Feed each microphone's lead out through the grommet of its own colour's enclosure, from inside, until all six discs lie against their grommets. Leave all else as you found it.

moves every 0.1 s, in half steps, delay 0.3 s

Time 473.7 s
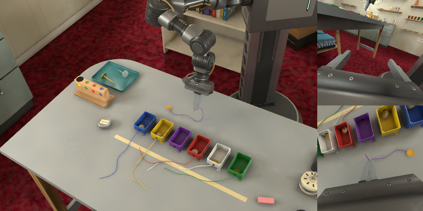C547 R518788505483590461417508556000e485705567 L668832522401513507507503600110e751772567

hold
hold
hold
hold
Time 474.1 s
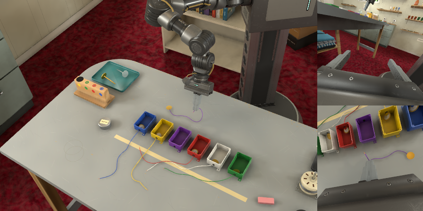C547 R517788505483590460416508554000e485705568 L668832522401513507507503600110e751772567

hold
hold
hold
hold
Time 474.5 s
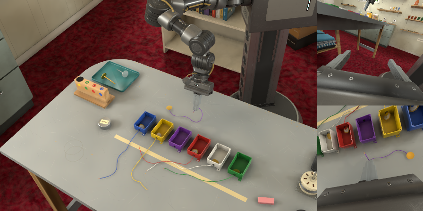C547 R517788505483590460416508554000e485705568 L668832522401513507507503600110e751772567

R489502483503508497500
R476506462508516493500
R463512440512526487500
R452518424517532483500
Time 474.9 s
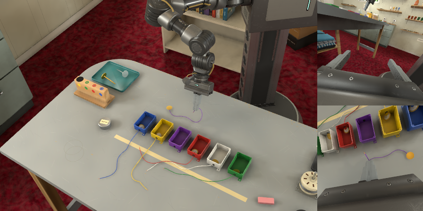C547 R517788505483590460416508554000e485705568 L668832522401513507507503600110e751772567

R451524421520528481500
R455528425521520483500
R464534441518510486500
R474540457514504488500
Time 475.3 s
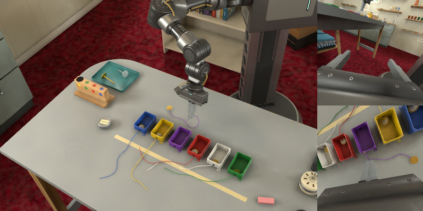C547 R510791494485594470427510568000e489706562 L668832522401513507507503600110e751772567

R486540476512500491500
R493536488509500494500
R494524491
R494512490
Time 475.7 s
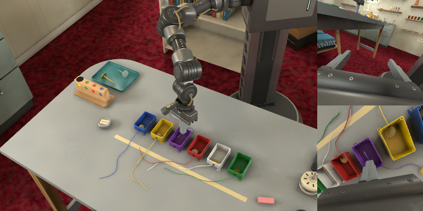C547 R503798481494599485435508576000e499709549 L668832522401513507507503600110e751772567

R495502493
R497500497
hold
hold
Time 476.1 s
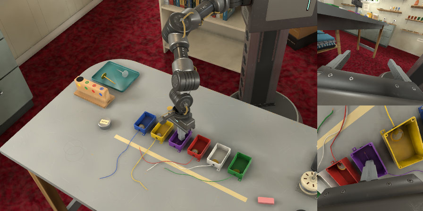C547 R501803478497599489435507576000e503713544 L668832522401513507507503600110e751772567

hold
hold
hold
hold
